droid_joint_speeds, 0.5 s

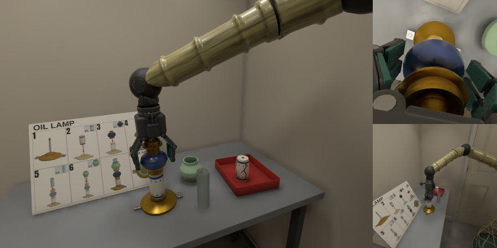R joints 112 17 55 83 -64 -67 -125, 840 -5 157, 1 0 -100, -2 -100 0, 93. Torso joints 559. Base. Camera 352 82 422, 88 -36 -30, -39 -92 -5

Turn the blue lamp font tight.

[0.02, -0.01, -0.04, 0.00, 0.04, 0.03, 0.22, 0.34, 0.000, 0.000, 0.000, 0.000]
